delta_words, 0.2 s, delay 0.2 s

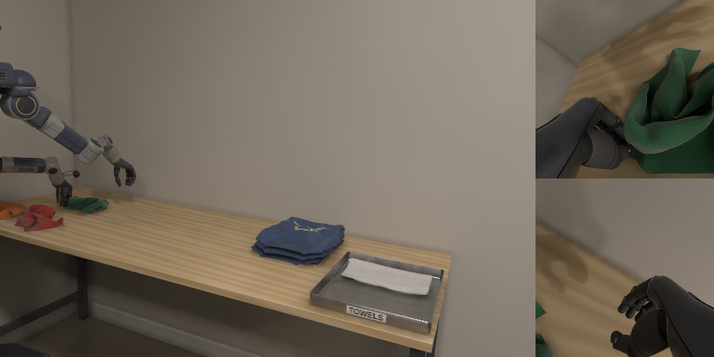R -693 479 2181, 0 100 0, 61 0 80, 27, tips 15 26 124, 21 68 126, 4 68 126, -13 68 121, -28 70 109. L -965 589 2154, 0 100 0, 3 0 -100, 0, tips 14 -39 125, 21 -52 126, 4 -51 125, -13 -47 122, -27 -49 110. Base. Camera 607, 1 19 98, 100 -5 0

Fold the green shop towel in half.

R right 0 open 1t499500500i500500500m500500500r500500500l500501500 L left 7 up 15 away 3 cw 8 tipleft 1t502486495i499510497m500502499r500499500l500500500
